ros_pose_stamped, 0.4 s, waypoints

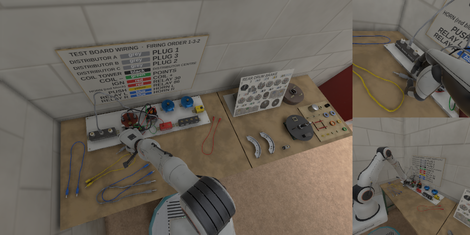R 576 414 30, -2 20 -98, 81 57 10, 9, tips 24 45 155, 25 89 157, 9 62 105, -14 57 93, -31 55 85. Base. Camera 300 244 989, 42 -14 -89, -9 -99 11
pose: {position: {x: 0.5763, y: 0.4135, z: 0.0301}, orientation: {x: -0.454, y: -0.885, z: -0.085, w: 0.055}}
gripper: {position: 0.0091}
thumb: {thumb_x: 0.0243, thumb_y: 0.0448, thumb_z: 0.1549}
index: {index_x: 0.0248, index_y: 0.0887, index_z: 0.1565}
middle: {middle_x: 0.0091, middle_y: 0.0618, middle_z: 0.1054}
ring: {ring_x: -0.0140, ring_y: 0.0572, ring_z: 0.0934}
little: {little_x: -0.0305, little_y: 0.0554, little_z: 0.0847}
base: {forward: 0.0000, left: 0.0000, turn_left: 0.000}

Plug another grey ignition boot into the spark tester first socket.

pose: {position: {x: 0.5752, y: 0.4163, z: 0.0278}, orientation: {x: -0.454, y: -0.885, z: -0.088, w: 0.055}}
gripper: {position: 0.0117}
thumb: {thumb_x: 0.0243, thumb_y: 0.0428, thumb_z: 0.1549}
index: {index_x: 0.0249, index_y: 0.0889, index_z: 0.1560}
middle: {middle_x: 0.0090, middle_y: 0.0620, middle_z: 0.1057}
ring: {ring_x: -0.0141, ring_y: 0.0575, ring_z: 0.0932}
little: {little_x: -0.0302, little_y: 0.0554, little_z: 0.0849}
base: {forward: -0.0001, left: -0.0003, turn_left: 0.000}
